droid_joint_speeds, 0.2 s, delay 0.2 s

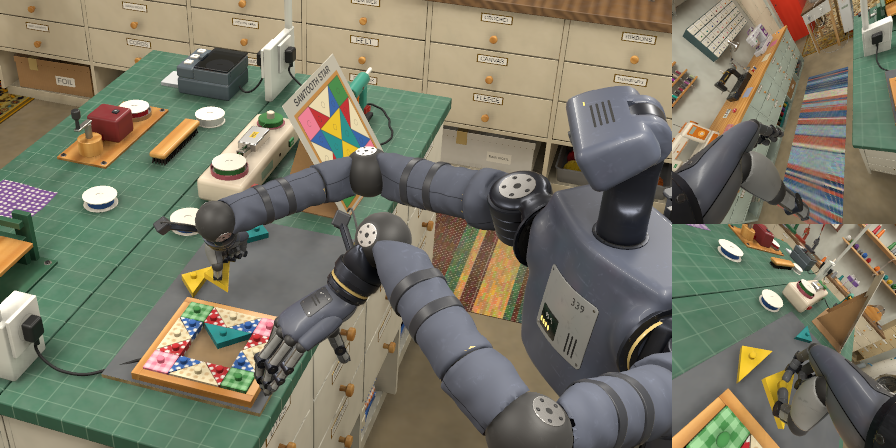R joints 71 62 -74 73 50 -106 119, 516 -576 925, 0 0 -100, -39 -92 0, 2, tips 18 34 106, 19 58 108, 7 44 66, -10 40 59, -21 40 53. L joints 106 17 -78 96 70 -98 76, 536 -7 1171, 0 0 -100, -100 0 0, 96, tips 15 12 123, 21 -106 124, 4 -106 125, -13 -107 122, -28 -104 102. Torso joints 692. Camera 851 926 2064, -30 -78 -56, -94 35 1

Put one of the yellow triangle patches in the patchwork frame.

[0.02, 0.31, -0.17, 0.56, -0.09, 0.81, -0.94, 1.00, 0.000, 0.000, 0.000, 0.000, 0.000, 0.000, 0.000, 0.005, -0.007, 0.001, 0.004, -0.005, -0.002, 0.005, -0.005, 0.00, 0.00, 0.00, 0.00, 0.00, 0.00, 0.00, 0.00, 0.000, 0.000, 0.000, 0.000, 0.000, 0.000, 0.000, 0.000, 0.000, 0.000, 0.000, 0.000, 0.000, 0.000, 0.000, -0.001]
